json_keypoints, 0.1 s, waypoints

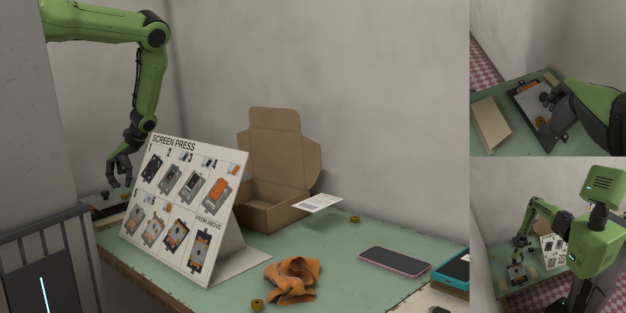R 221 -464 85, -11 12 -99, 96 28 -7, 30, tips 15 24 124, 24 70 125, 6 70 125, -10 40 66. Base. Camera -1057 348 528, 67 -70 -26, -74 -67 -10
{"arm": {"points": [234.4, -478.6, 203.4, 197.3, -471.3, 86.7, 245.6, -457.3, 83.1], "thumb": [15.1, 24.1, 124.2], "index": [23.6, 69.6, 125.0], "middle": [6.3, 69.5, 124.9], "ring": [-10.0, 40.1, 65.6]}, "base": [0.0, 0.0, 0.000]}

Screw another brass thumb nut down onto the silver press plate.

{"arm": {"points": [264.2, -472.5, 214.0, 231.0, -464.7, 95.9, 283.3, -453.5, 94.0], "thumb": [15.2, 22.5, 124.2], "index": [23.6, 71.2, 125.0], "middle": [6.3, 71.1, 124.9], "ring": [-10.0, 40.1, 65.5]}, "base": [0.3, -0.1, 0.000]}
